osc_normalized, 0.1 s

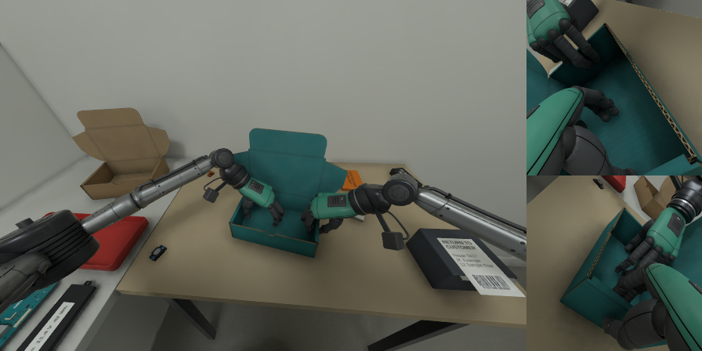R 460 -89 39, 10 10 -99, 16 98 11, 4, tips 15 37 123, 24 56 124, 6 57 123, -10 44 55, -22 41 51. L 498 64 17, 2 -1 -100, 14 99 -1, 71, tips 14 -3 124, 24 -89 125, 6 -89 125, -10 -40 66, -22 -39 60. Base. Head 7 29. Camera 167 10 454, 77 11 -63, 12 -99 -2

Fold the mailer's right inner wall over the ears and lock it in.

[0.000, 0.003, -0.011, 0.000, 0.000, 0.000, 0.99, -0.007, 0.003, -0.005, 0.000, 0.000, 0.000, 0.000, 0.000, 0.000, 0.000, 0.000, 0.000, 0.000, 0.000, 0.000, 0.000, 0.000, 0.000, 0.000, 0.000, 0.000, -0.16, 0.000, 0.000, 0.000, 0.000, 0.000, 0.000, 0.000, 0.000, 0.000, 0.000, 0.000, 0.000, 0.000, 0.000, 0.000, 0.000, 0.000, 0.000, 0.000, 0.000]
